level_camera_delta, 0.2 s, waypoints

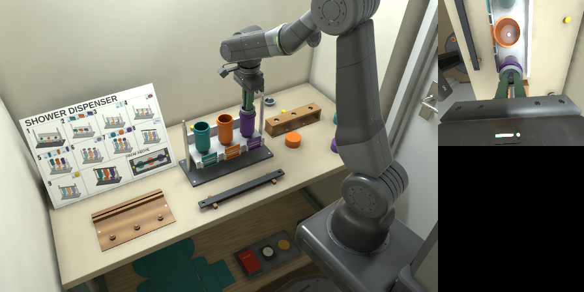R 73 691 966, 0 100 0, -47 0 88, 11. Base. Camera 907, -2 67 74, 100 3 0

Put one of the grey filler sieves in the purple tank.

R500510500500500500490 B501501500
